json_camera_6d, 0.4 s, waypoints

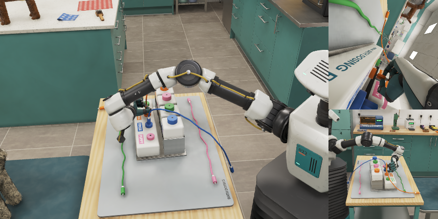R -67 -15 1405, 81 -10 58, -56 -45 69, 2, tips 18 34 106, 18 57 108, 7 45 62, -10 44 55, -22 42 50. Base. Camera 1741, -3 -82 -57
{"arm": {"position": [-0.067, -0.015, 1.405], "rotation": [-0.192, 0.885, 0.425, -0.559, -0.455, 0.693], "gripper": 0.002, "thumb": [0.018, 0.034, 0.106], "index": [0.018, 0.057, 0.108], "middle": [0.007, 0.045, 0.062], "ring": [-0.010, 0.044, 0.055], "little": [-0.022, 0.042, 0.050]}, "base": [0.000, 0.000, 0.000]}

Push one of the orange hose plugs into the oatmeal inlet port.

{"arm": {"position": [-0.067, -0.011, 1.407], "rotation": [-0.187, 0.883, 0.430, -0.559, -0.456, 0.692], "gripper": 0.000, "thumb": [0.020, 0.051, 0.096], "index": [0.022, 0.039, 0.095], "middle": [0.007, 0.045, 0.063], "ring": [-0.010, 0.044, 0.056], "little": [-0.021, 0.041, 0.051]}, "base": [0.000, 0.000, 0.000]}
